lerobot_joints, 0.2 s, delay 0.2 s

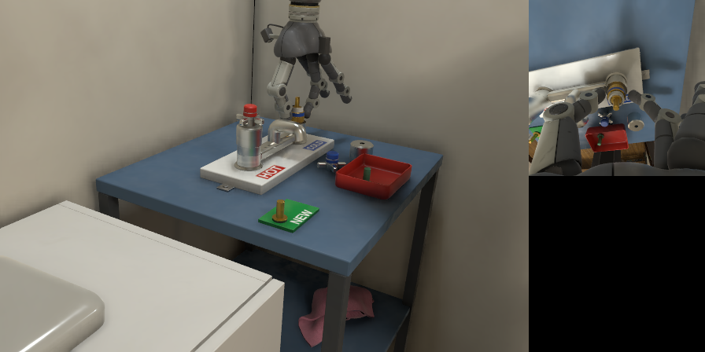R joints -7 48 -24 86 7 59 54, 676 -97 87, 0 0 -100, -8 -100 0, 39, tips 0 -32 176, 30 124 157, 0 30 178, -30 125 157. Torso joints 789. Base. Camera 51 741 369, 59 -71 -38, -75 -66 4
{"j1.pos": -7.3, "j2.pos": 48.1, "j3.pos": -24.0, "j4.pos": 86.3, "j5.pos": 7.5, "j6.pos": 59.0, "j7.pos": 54.0, "grip.pos": 26, "thumb_x.pos": 0.0, "thumb_y.pos": -32.0, "thumb_z.pos": 175.6, "index_x.pos": 30.3, "index_y.pos": 124.3, "index_z.pos": 157.0, "middle_x.pos": 0.0, "middle_y.pos": 30.2, "middle_z.pos": 178.3, "ring_x.pos": -30.3, "ring_y.pos": 124.6, "ring_z.pos": 156.7, "t1.pos": 788.9, "forward.pos": 0.0, "left.pos": 0.0, "turn_left.pos": 0.0}

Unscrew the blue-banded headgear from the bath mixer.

{"j1.pos": -15.4, "j2.pos": 51.6, "j3.pos": -36.7, "j4.pos": 86.7, "j5.pos": 18.8, "j6.pos": 62.9, "j7.pos": 95.2, "grip.pos": 26, "thumb_x.pos": 0.0, "thumb_y.pos": -32.6, "thumb_z.pos": 175.5, "index_x.pos": 30.3, "index_y.pos": 123.9, "index_z.pos": 157.5, "middle_x.pos": 0.0, "middle_y.pos": 30.9, "middle_z.pos": 178.3, "ring_x.pos": -30.3, "ring_y.pos": 124.7, "ring_z.pos": 156.7, "t1.pos": 788.9, "forward.pos": -0.1, "left.pos": 0.0, "turn_left.pos": 0.0}
